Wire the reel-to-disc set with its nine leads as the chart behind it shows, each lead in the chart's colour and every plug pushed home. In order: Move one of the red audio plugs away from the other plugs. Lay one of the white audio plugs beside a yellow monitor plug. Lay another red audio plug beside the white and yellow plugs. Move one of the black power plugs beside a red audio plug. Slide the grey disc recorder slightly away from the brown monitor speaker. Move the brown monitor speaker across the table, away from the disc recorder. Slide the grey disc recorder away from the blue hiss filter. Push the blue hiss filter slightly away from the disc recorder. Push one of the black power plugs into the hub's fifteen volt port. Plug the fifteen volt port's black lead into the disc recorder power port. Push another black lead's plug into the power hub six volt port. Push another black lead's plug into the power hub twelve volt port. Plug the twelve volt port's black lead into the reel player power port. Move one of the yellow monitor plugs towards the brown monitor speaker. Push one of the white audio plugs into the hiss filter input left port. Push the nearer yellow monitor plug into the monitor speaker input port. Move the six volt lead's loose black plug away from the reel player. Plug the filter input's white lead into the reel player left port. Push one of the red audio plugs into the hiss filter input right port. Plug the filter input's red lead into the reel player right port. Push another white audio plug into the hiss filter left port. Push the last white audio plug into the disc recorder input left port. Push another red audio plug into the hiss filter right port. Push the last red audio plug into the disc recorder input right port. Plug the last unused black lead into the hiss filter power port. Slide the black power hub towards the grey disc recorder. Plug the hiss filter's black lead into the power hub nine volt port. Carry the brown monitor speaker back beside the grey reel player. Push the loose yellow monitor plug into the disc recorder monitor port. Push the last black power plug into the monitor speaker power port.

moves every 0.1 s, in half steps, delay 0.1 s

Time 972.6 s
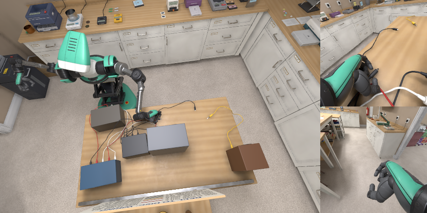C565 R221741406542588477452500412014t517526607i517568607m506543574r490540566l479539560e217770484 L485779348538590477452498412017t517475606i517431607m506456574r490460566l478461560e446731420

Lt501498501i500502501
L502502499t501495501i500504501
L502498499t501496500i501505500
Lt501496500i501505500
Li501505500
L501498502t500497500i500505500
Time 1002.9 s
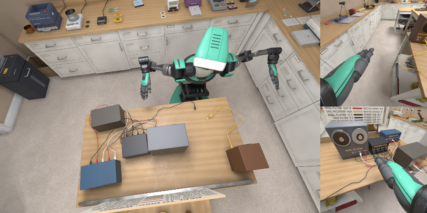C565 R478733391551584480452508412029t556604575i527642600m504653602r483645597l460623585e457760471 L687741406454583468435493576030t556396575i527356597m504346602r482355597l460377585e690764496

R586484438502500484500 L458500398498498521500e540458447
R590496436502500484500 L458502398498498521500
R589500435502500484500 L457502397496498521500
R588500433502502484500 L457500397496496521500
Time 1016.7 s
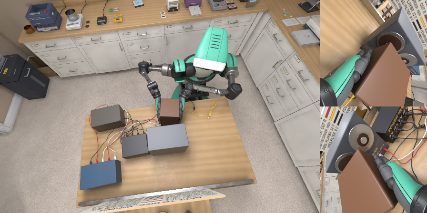C565 R505741348587526457450555433031t556604574i527644596m504654601r482645597l460622586e452750460 L508739347410528466456445571027t548394574i527358597m505347602r482355598l460377584e621731383

Lt503501501r504505504
Rt507496503i500494506 L470484517i500503503r504504503l500502503
Rt508495502m499496505 Li501502503r504503502l501504505
Rt507496502m499495505r503489511 Lt501500500r504502501
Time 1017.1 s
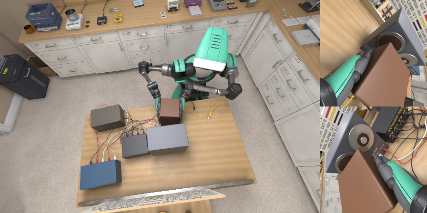C565 R505741348587526457450555433030t555604574i527644597m504654601r482645597l460622586e452750460 L508739347410528466456445571027t550395575i527357597m504347602r482355597l460377585e621731383

R541492508t505497502l502494506 L471488515t501500500r504502500e479508503
R540498506t507496502m499496504 L471496515t502501500i501502502m503508508e481512502
R540504506t505497502m499496505 L471504515t503502500r503500498l501504504e483518501
R538508507t506496502 L471506515t504502500i501502502r502502499l501504504e483520501
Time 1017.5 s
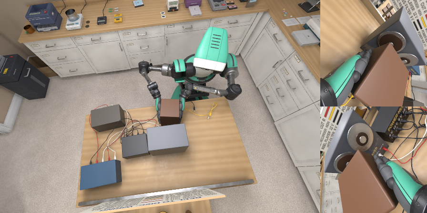C565 R505742348587526458451555433030t555604575i526643597m504654601r482645598l460622586e452750460 L508741347410528466456445571028t549394574i527356596m504346601r484354595l460376584e621733383

R539510509 L472508517t506503501i501503503r501502501l501504505e483522501
R541510508l501495505 L472508517t506502501i500504504r500502502l500505506e479518503
R538514507e498502490 L470512515l500505506e479518503
R536518506t505497501m499496504r501490510e499506492 L464514513i500504504m502509510r498502503e475516502
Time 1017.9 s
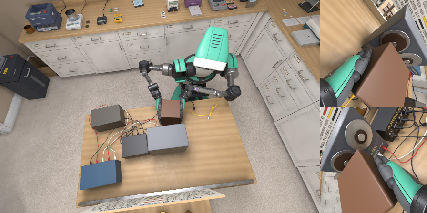C565 R506745348586527458450554432031t558603574i528643597m505654602r484644598l462622586e452749461 L508743347410527466457445571028t551395574i527356596m505346601r486355595l461377585e621737383

R537520505r500490509 L463518514e477518502
R538522507t500499502l498496504 L462520517t500501501i499503504r497502503l499503504
R541522508t498500503i497496505m497497503r498491508 L459520520t497500501i499504505
R543520509l497497502 L457520521t498500502i498503504m501508507r498502503l499505504
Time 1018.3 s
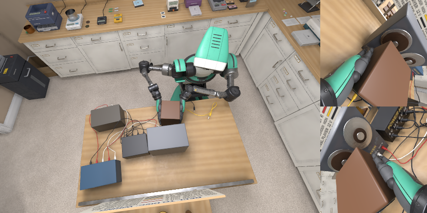C565 R506747347586529458449553432032t563601573i529643597m506653603r486643599l463621588e452750461 L508746346410529467456446571029t556396573i528357597m506347603r483356597l461378586e621739382

R543520509t495500503i496496505r497491508l496498502 L456518524t499501502m500507507r498502503l499506506
R497500503500500500500t494500504r496492508 L497498503500500500500m500508507r498502504l499505504
Rt495500504i496496504l496499501 Lt495500502r498502503l498502502
R503494501t497500503i497497504m499499501r495493506l499501499 L492496501t494498501m498506506r499500500l499502501
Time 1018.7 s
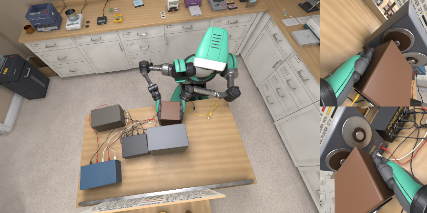C565 R505748347586531459449552432029t560601575i526640601m503651605r483639603l459619589e452750461 L510746346411532468455445571027t556397575i527359599m507350606r482357599l460381590e621740382

Rt496502499i501502497m501502498r498495504l501503497 Lt496498500m498504504r501498498l499500500
Rt497503498m501503497r498496504l501503497 Li500501500m498503504r501498498l500500499
Rt497502498i502503496r499497503 Lt498499500l500498498
R505498502t499501499i501502498r499498502 L490498507t499500500i500499499l501499499e498490501
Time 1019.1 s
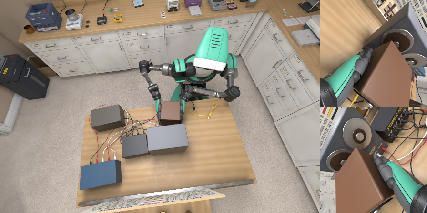C565 R505747347586530458449552432029t556604575i526641599m504652603r482641602l460622586e452750461 L509746346411531466455446571026t552395575i526359599m505349605r482356598l459380588e621740382

R507498501t499501499r499498502l501500499 L488498507t501500500i501499499m499503503l501498498e496484502
R510496502r499499501 L486496508t502501500e493488503
R511496506r499499500 L483496512i501499499
R512496512r500499500 L482494519t502501500m499503503
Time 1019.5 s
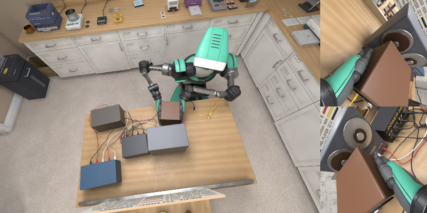C565 R506747347586529458449552432028t554605574i526643597m504653602r481643600l460622585e452750461 L509746346411530466455445571027t552395575i526357597m505348604r482355598l460378585e621738383

R512496519r500499501 L483494527t501501500m499503503e481506502
R511496526t501499501 L482492534t501500500m498503503e481510502
R508496529t502499501r500499502 L481492537l500500501e477510503
R500496526 L476492535t500499500l500501501e472504506
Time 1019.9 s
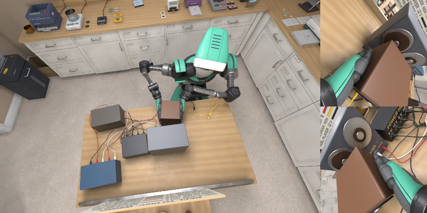C565 R506746350587528459450553432029t556604574i527644597m504653602r482644598l461622585e453751464 L509745348410529466456445571028t552395574i527356596m506347602r482355597l460377585e620740382

R494498520t500499501r500499502 L466496528t500501500m496504504l500500501
R483500512t500499501 L457498521t501501501i499501501
R475500507t500499501r500499501 L452500519t496500501
R471500504r501500499 L446502517t497500502i500502502r501502502l500500499
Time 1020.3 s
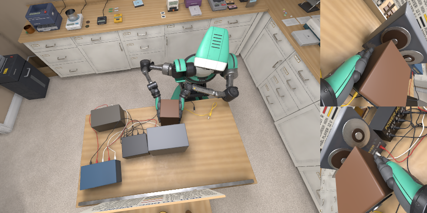C565 R504746352587529459450553432029t555604574i527643597m504653602r482644599l460622585e454751466 L507744349411529466455445571031t557396573i526355595m504346601r482354596l460376584e618740383

R471500504t500500501r501501498e502510504 L445502520t493498502r501502503l500501501e457488512
R471500504t502499501 L447504519t499501502i501502503m499505506l500500499e457486512
R473500503r500501499 L451504517t496499502r502503504l500502502e464490512
R479504503 L459508516t500501501i500503503m499506507r501502503l500503503
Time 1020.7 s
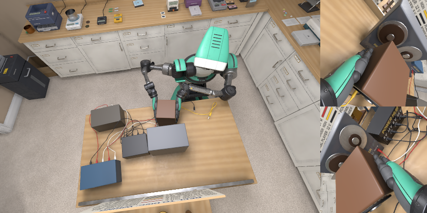C565 R498746352586529459450553432030t555604575i527643597m504653602r483644598l460622585e454753467 L501744349411531466455445570030t553395574i527355595m505345600r482353595l460375582e613738384

R485506500t501500500 L465510511t501501501l499502503
L472512510t502501501m498507507r500503503l499502503
L475510509r500504504l499503503
R496504500t501500499 L477508508t502501501i499502503m497506507l499503503
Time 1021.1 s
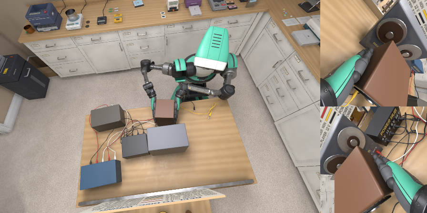C565 R497747352586529458449552431030t557603575i527643597m504653602r483645598l460622585e454753467 L500745350411531465454446570029t555396575i527357596m505347602r483354596l460376584e610738385

Rt500500499 Li499502503r500504504l500503503
Rt499501499 Lt501501501i500502502
Lt500501501m499505505
Lt501501501
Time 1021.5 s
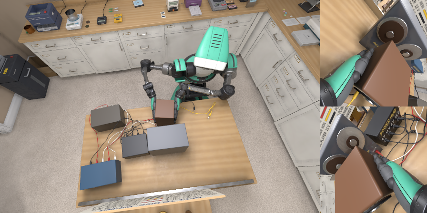C565 R496747352586529458449552432029t556604574i527643597m504653602r483645598l460622585e454753468 L499746350411530465454446571029t556396575i526357598m503347603r482356598l460378586e610738385

Lt501500500r501503503
R496502500t499500501 Lm499504504
R493502499 L484502507m500504504
R488500497500498496500 L490502507499506503500l501501502
R481498495499498494500t501500500 L499504503r501503504
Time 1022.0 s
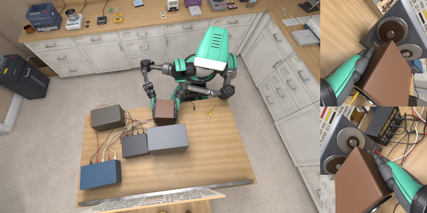C565 R496747351586529458449552431030t556604574i527643597m504653602r483645598l460622585e454753467 L499746350411530465454446571029t556396575i526358597m504348603r482356598l460378586e611738385

R477496497499498494500 L507504501498508505500m500503503l501501501
R474490511500498496500 L514502498i500501502r501502502
R476484524501498497500t499500500 L523504497498506505500t499500500i500500501r501501501l500499499
R476478535t498501500 L527500501498506505500i500499499r500499499l500498498
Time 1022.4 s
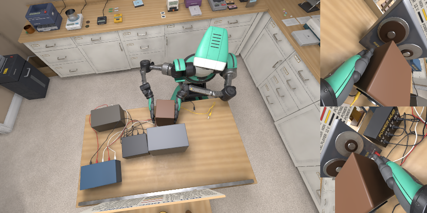C565 R492746352588525460453554431030t557603574i527643597m504653602r483645598l461622585e454754467 L501746350409528468458446573028t557397575i527358599m504349605r483358600l461379587e615740384

R479476542501498502500 L529494511i500499498m501497497r499497497
R479478546500494509500t499500500 L529484522i500499498
R478484549498490516500e510516513 L529476531m500497497
R477490552496486526500 L527468532498504501500
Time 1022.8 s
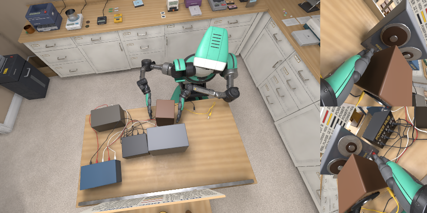C565 R487742360588528461453554430029t556604574i527643597m504653602r483645598l461622585e457756472 L507745352408525470461446574029t555397575i527357597m504348604r483356598l461377586e621742382

R477494552496484530500 L526458526497506499500m500499499e527476497
R477496552496482535500 L529440507497512497500e538442501
R477496552496484535500t500501500 L528420490497520497500e548430505
R477496552496486537500 L527404477496524495500e543442508
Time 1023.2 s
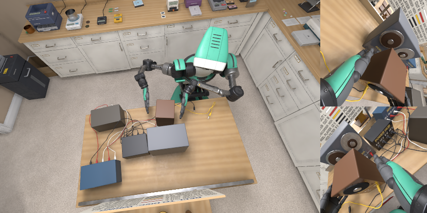C565 R482741371584544470451541423030t556603574i527643597m504653602r483645598l461622585e459759475 L513736357407526474464447577030t555397575i527357597m504347602r482356598l461377586e628736382

R477496552496486537500 L527400471496526495500e539454509
R477496552496486537500 L528400468494526496500e528460509
R478498553496488537500 L530402469494524496500e521472508
R478498553496490537500 L543418483494520496500e525480507
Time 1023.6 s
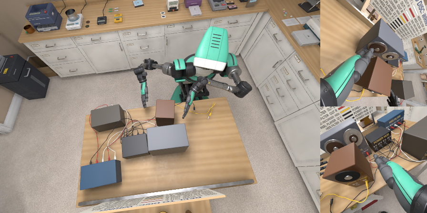C565 R476741383571566476450523417029t556604574i527643597m504653602r483645598l461622585e462761480 L519714351404528492478451584030t555397575i527357597m504346602r482355598l461377586e636724384

R478496553496490535500 L559438500493514494500e541484508
R479496551496492535500 L581464519492508492500e561490510
R480496548497494534500 L593484533493502490500
R486498539499496527500 L599498542495498489500
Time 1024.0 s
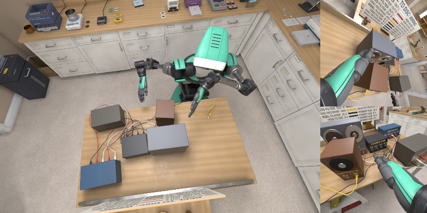C565 R470742394553582477451508413029t556604574i527643597m504653602r483645598l461622585e465764484 L533702353405532499484455588030t556397575i527357597m504346602r482355598l461377586e648722386

R490498526497496519500 L600498544494498487500
R495498513 L600500544494498487500
L600500544494498487500
L601500541494498487500e575504537
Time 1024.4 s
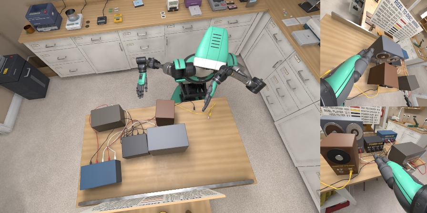C565 R468741399544587477452500412029t556604574i527643597m504653602r483645598l461622585e467765485 L551702361408539496479460589030t556397575i527357597m504346602r482355598l461377586e660723390

L601498541496496486500e575504541
R500500500 L600498544496496486500e570504546
L600498544496498486500e568506551
L600498544496498486500e565512553
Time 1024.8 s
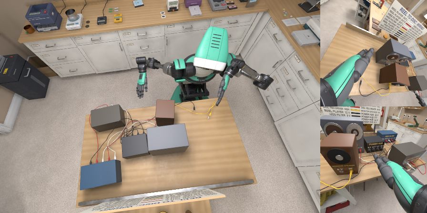C565 R468741398544587477452501412029t556604574i527643597m504653602r483645598l461622585e467765485 L572702369412546492474465590030t556397575i527357597m504346602r482355598l461377586e675724398

L602498543496496486500e562514556
L600498544496496486500
L599500542496496486500
L599498542496496486500
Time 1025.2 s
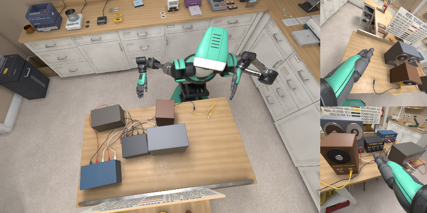C565 R468742399544587477452501412029t556604574i527643597m504653602r483645598l461622585e467765485 L594701379416553488469470590030t556397575i527357597m504346602r482355598l461377586e689727410

L601498541498496486500
L602496543498496486500
L600496544498496486500
L599498542498496486500
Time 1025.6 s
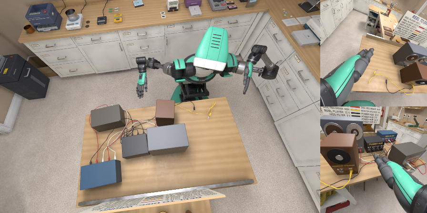C565 R468741399544587477452501412029t556604574i527643597m504653602r483645598l461622585e467765485 L615701388422560485464476590030t556397575i527357597m504346602r482355598l461377586e699731425

L601498541498496486500e528516595
L601496541498494486500
L600496544498494486500
L599498542500494485500
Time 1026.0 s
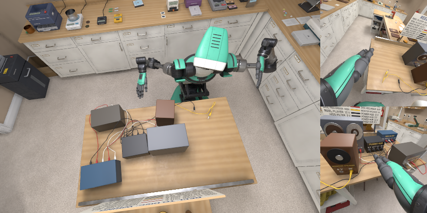C565 R468741399544587477452501412029t556604574i527643597m504653602r483645598l461622585e467765485 L639700398429568480458482589030t556397575i527357597m504346602r482355598l461377586e705736451

L599496542501494487500
L599496542499496487500
L598496544498496486500
L598498544498494486500
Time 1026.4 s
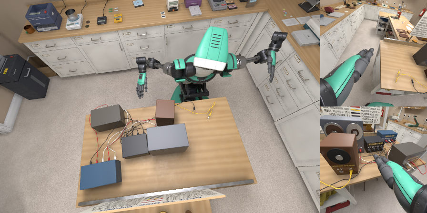C565 R468741398544587477452501412029t556604574i527643597m504653602r483645598l461622585e467765485 L658700406436573477454487588030t556397575i527357597m504346602r482355598l461377586e704736472

L589502538499494487500
L556504523500496491500
hold
hold
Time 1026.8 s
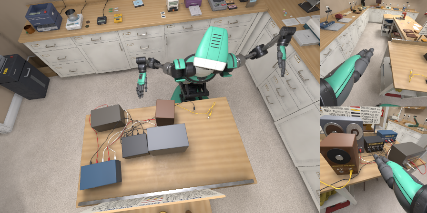C565 R468741399544587477452501412029t556604574i527643597m504653602r483645598l461622585e467765485 L675701414442578474450492586030t556397575i527357597m504346602r482355598l461377585e700738484

hold
hold
L524526509500496496500
L546554519500492491500
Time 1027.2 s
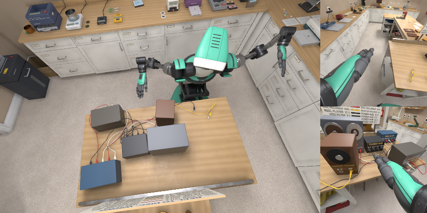C565 R468741398544587477452501412029t556604574i527643597m504653602r483645598l461622585e467765485 L675701414443578475450492586030t556397575i527357597m504346602r482355598l461377585e700738484

L550578524500490489500
L542592521500488489500
L536600517500488489500
L533600516501488488500
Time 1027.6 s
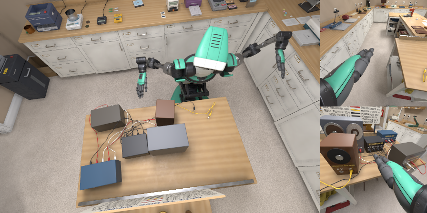C565 R468741399544587477452501412029t556604574i527643597m504653602r483645598l461622585e467765485 L685716418451582471444495582030t556397575i527357597m504346602r482355598l461377585e691747499

L534598518502490490500e445560544
L533590516502490490500e458570523
Re498506496 L527570512500492491500e469560509
L517548508501494493500e480548500
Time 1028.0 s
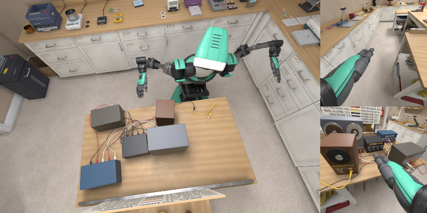C565 R468741399544587477452501412029t556604574i527643597m504653602r483645598l461622585e467765485 L692737421459585468437499578030t556397575i527357597m504346602r482355598l461377585e680760508

L509522505e492524497
hold
hold
L499500498
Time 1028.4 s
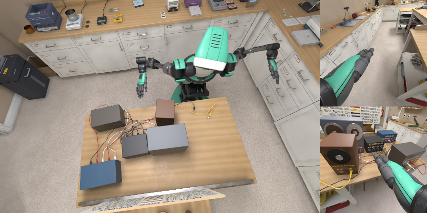C565 R468741399544587477452501412029t556604574i527643597m504653602r483645598l461622585e467765485 L695744422462587468435500576030t556397575i527357597m504346602r482355598l461377585e677767508

hold
hold
Lt503501501i499501502m500501501
Lt519519511i496509510m499522517r500508508l500501501
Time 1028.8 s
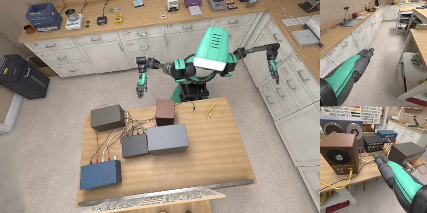C565 R468741399544587477452501412029t556604574i527643597m504653602r483645598l461622585e467765485 L695744422462587468435500576030t556397575i526357597m504347602r482355598l461377585e677766508

Lt521547530i492523520m499569522r502544522l502522515
Lt500575543i491531522m501600490r506589506l511562514
Lt456590539i493528516m502580459r507591462l517578484
Lt441572521m503539452r505556451l513556461
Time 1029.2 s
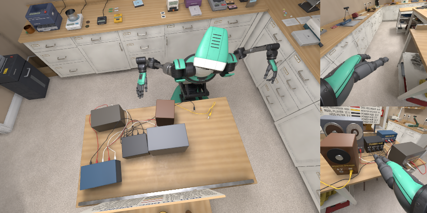C565 R468741399544587477452501412029t556604574i527643597m504653602r483645598l461622585e467765485 L695744422462587468435500576029t572454612i518383619m503437612r487427616l468422604e677766508

Lt458543503l510521462
Lr501502491l505502483
Lt492506498r500500494l502500495
Ll501500498
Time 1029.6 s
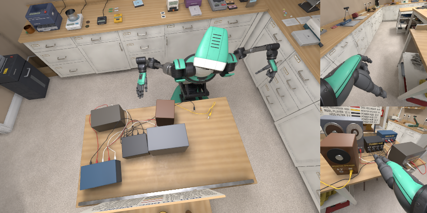C565 R468741399544587477452501412029t556604574i527643597m504653602r483645598l461622585e467765485 L695744422462587468435500576071t520511623i515394623m506457575r490461571l479461561e677766508

hold
hold
Rt503498501i500499501m500499501
Rt517482511i496491510m500478516r500492508l500499502
Rt521454529i492478519m500431522r502456523l501484513
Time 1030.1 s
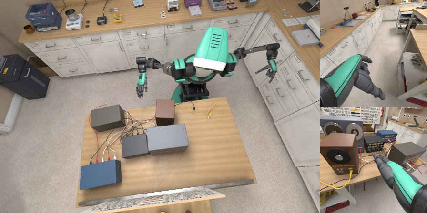C565 R468741399544587477452501412030t561600577i526641600m504648607r483643600l461622585e467765485 L695744422462587468435500576072t515512623i515394623m506457575r490460567l479461560e677766508

Rt501426543i490468523m501401490r505411506l510441516
Rt460411540i493477515m502420459r507409462l517421486
Rt444429522i496486507m501461452r506444450l515440462
Rt457458505i498492503m501491475l512476464
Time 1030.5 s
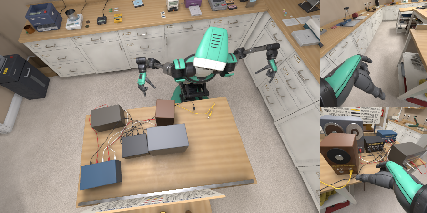C565 R468741399544587477452501412047t551518624i516612621m505548590r489544589l470547590e467765485 L695744422462587468435500576072t515512623i515394623m506457575r490460567l479461560e677766508

Rt478481497m501498491
Rt491491497r500500494l501500494
Rt494496499l501500495
hold
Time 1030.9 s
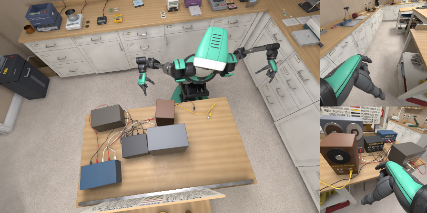C565 R468741399544587477452501412071t518489623i515606623m506544574r490540568l479539562e467765485 L695744422462587468435500576072t515512623i515394623m506457575r490460567l479461560e677766508

Rl500500499
hold
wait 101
R505500487500498500500t500504501i500489502
R509502470500494500500t500509501i500484501
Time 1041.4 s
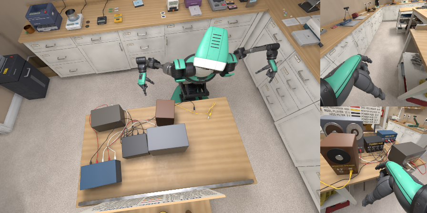C565 R468741399544587477452501412072t515488623i515606623m506544574r490540566l479539560e467765485 L695744422462587468435500576072t515512623i515394623m506457575r490460567l479461560e677766508

R515506450500490500500t500511501i500484496
R518508436499488498500t500511500i500487489e473486468
R514508442497490497500t500511495i501488484e478490470
R508506459497494497500t500512488i502489488e486494478
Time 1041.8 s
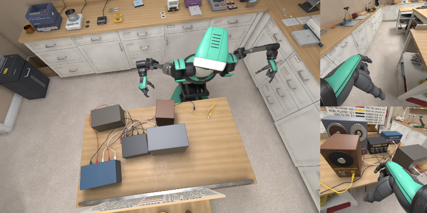C565 R471743389546586480458501409050t515500624i515585620m506544574r490540566l479539560e463762480 L695744422462587468435500576072t515512623i515394623m506457575r490460567l479461560e677767508

R505502481t500512483i501490493
Rt500509487i501491498
R500500500500500500500t501511493i501495500
Rt501511498i500496500
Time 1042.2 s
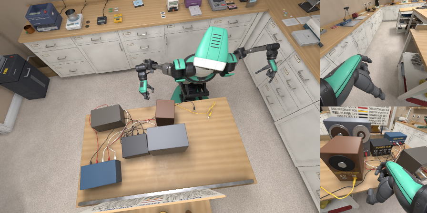C565 R472743384548585480461501408028t516515609i517571608m506544574r490540566l479539560e461761478 L695744422462587468435500576072t515512623i515394623m506457575r490460567l479461560e677766508

Rt500503499i500496499l500500499
Rt500508497i502488495m500500497r500500498l500500498
Rt501500500i500500501m499500500r500501500l501500500
Rt501502501i499503502m500500501l500500501
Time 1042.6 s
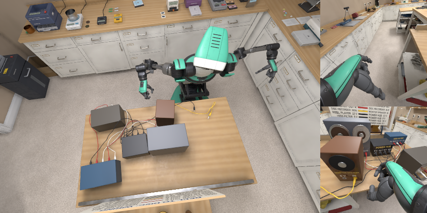C565 R472744384548585480461501408015t516524606i518564606m506544573r490540566l478539559e461761478 L695744422462587468435500576072t515512623i515394623m506457575r490460567l479461560e677766508

Rr500500501l500500501 B497503500
Rt500501500 B491507500
B484513500
B478518500
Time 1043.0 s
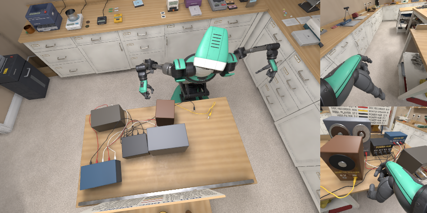C565 R472744385548585481461501408014t517526607i517567608m506544574r490540566l478539560e462761479 L695744423462587468435500576072t515512623i515394623m506457575r490460567l479461560e678766510

R504496505 B472523500
B467527500
B463531500
B460533500
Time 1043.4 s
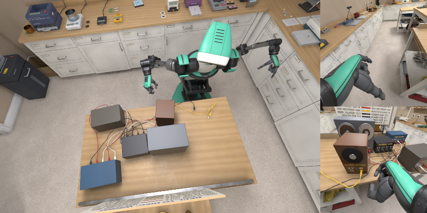C565 R481744397548585480461501408014t517527606i517567608m506544574r490540566l478539560e470761491 L703744435462587468435500576072t515512623i515394623m506457575r490460567l479461560e686766522

B457535500
B455536500
B455537500
B456536500
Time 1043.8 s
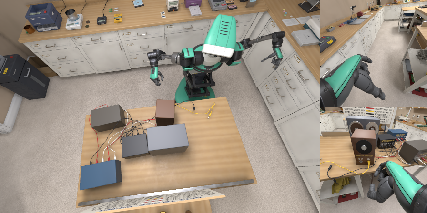C565 R493744417548585480461501408014t517527606i517567608m506544574r490540566l478539560e482761510 L716744455462587468435500576072t515512623i515394623m506457575r490460567l479461560e699766541

B458534500
B461531500
B466529500
B470525500
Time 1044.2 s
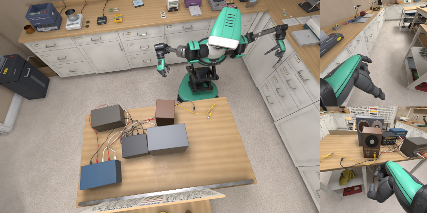C565 R506743436548585480461501408014t517527606i517567608m506544574r490540566l478539560e494761529 L728744474462587468435500576072t515512623i515394623m506457575r490460567l479461560e711766560

B476520500
B482515500
B489510499
B495504500
